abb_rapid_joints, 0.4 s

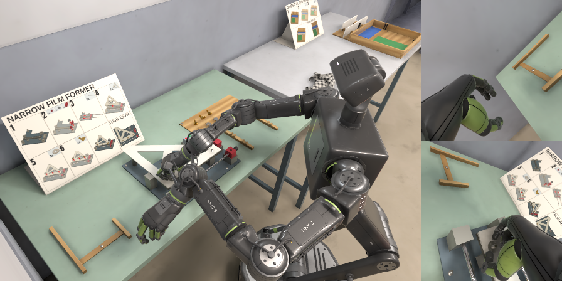R joints 74 2 -72 72 37 -82 60, 590 68 69, 0 0 -100, 100 8 0, 14, tips 18 26 106, 18 66 107, 6 44 65, -10 42 58, -22 41 52. L joints 78 48 -72 96 35 -99 81, 585 340 138, 9 16 -98, -71 -68 -18, 43, tips 15 -18 124, 24 -75 126, 6 -76 125, -10 -40 66, -21 -39 59. Torso joints 366. Base. Camera 389 834 980, 6 -74 -67, -99 -13 5
T_ROB_R: MoveAbsJ [73.6,2.1,-72.2,72.0,36.5,-81.7,60.4], vmax, fine, tool0;
T_ROB_R: g_MoveTo 14.2;
T_ROB_R: Set_thumb [17.5,26.1,106.4];
T_ROB_R: Set_index [17.9,66.3,107.2];
T_ROB_R: Set_middle [6.2,44.3,64.6];
T_ROB_R: Set_ring [-10.0,41.6,57.5];
T_ROB_R: Set_little [-22.0,40.9,52.0];
T_ROB_L: MoveAbsJ [78.1,47.6,-71.5,95.6,34.6,-99.2,80.6], vmax, fine, tool0;
T_ROB_L: g_MoveTo 42.7;
T_ROB_L: Set_thumb [14.8,-17.9,124.1];
T_ROB_L: Set_index [23.6,-75.5,125.6];
T_ROB_L: Set_middle [5.9,-75.7,125.2];
T_ROB_L: Set_ring [-9.8,-40.0,65.9];
T_ROB_L: Set_little [-21.5,-39.4,59.2];
Set_torso [366.0];
Set_base [0.0,0.0,0.0];

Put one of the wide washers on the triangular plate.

T_ROB_R: MoveAbsJ [73.9,8.4,-70.5,83.6,33.6,-85.4,65.2], vmax, fine, tool0;
T_ROB_R: g_MoveTo 16.7;
T_ROB_R: Set_thumb [17.6,25.1,106.5];
T_ROB_R: Set_index [16.9,69.3,108.2];
T_ROB_R: Set_middle [6.2,43.3,69.6];
T_ROB_R: Set_ring [-10.0,39.6,60.5];
T_ROB_R: Set_little [-21.0,38.9,55.0];
T_ROB_L: MoveAbsJ [78.2,47.5,-71.5,95.7,34.6,-99.3,80.6], vmax, fine, tool0;
T_ROB_L: g_MoveTo 42.5;
T_ROB_L: Set_thumb [14.4,-17.7,124.1];
T_ROB_L: Set_index [23.7,-75.3,125.7];
T_ROB_L: Set_middle [5.6,-76.4,125.2];
T_ROB_L: Set_ring [-9.9,-39.9,66.3];
T_ROB_L: Set_little [-20.9,-39.0,59.3];
